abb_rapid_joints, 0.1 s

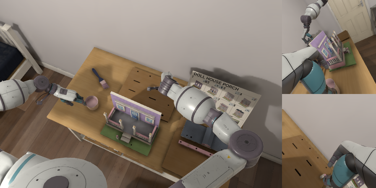R joints 106 43 -110 104 52 -56 64, 742 -138 237, 2 -9 -100, 98 20 1, 16, tips 21 33 153, 23 84 155, 8 55 93. L joints 98 83 -114 110 139 -42 -85, 490 348 174, 6 -25 -97, -22 94 -26, 46, tips 21 -12 153, 21 -103 154, 9 -54 93. Torso joints 554. Base. Camera 79 -208 1441, 42 15 -89, 32 -95 0
T_ROB_R: MoveAbsJ [105.6,42.9,-110.2,104.2,52.0,-56.1,64.4], vmax, fine, tool0;
T_ROB_R: g_MoveTo 16.3;
T_ROB_R: Set_thumb [20.9,32.6,153.2];
T_ROB_R: Set_index [22.6,84.0,154.9];
T_ROB_R: Set_middle [8.3,54.5,92.9];
T_ROB_L: MoveAbsJ [97.5,83.1,-113.6,110.3,139.2,-41.9,-85.2], vmax, fine, tool0;
T_ROB_L: g_MoveTo 45.9;
T_ROB_L: Set_thumb [21.1,-12.3,153.0];
T_ROB_L: Set_index [21.3,-103.2,154.5];
T_ROB_L: Set_middle [8.7,-53.9,93.1];
Set_torso [553.8];
Set_base [0.0,0.0,0.0];

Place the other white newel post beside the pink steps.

T_ROB_R: MoveAbsJ [102.0,41.7,-110.0,98.2,48.9,-55.1,69.5], vmax, fine, tool0;
T_ROB_R: g_MoveTo 16.2;
T_ROB_R: Set_thumb [21.1,32.5,153.2];
T_ROB_R: Set_index [22.2,84.3,154.9];
T_ROB_R: Set_middle [8.2,54.5,92.5];
T_ROB_L: MoveAbsJ [97.6,83.2,-113.5,110.4,139.3,-42.0,-85.2], vmax, fine, tool0;
T_ROB_L: g_MoveTo 46.1;
T_ROB_L: Set_index [21.3,-103.6,154.4];
T_ROB_L: Set_middle [8.8,-54.0,92.3];
Set_base [-0.1,0.1,0.0];
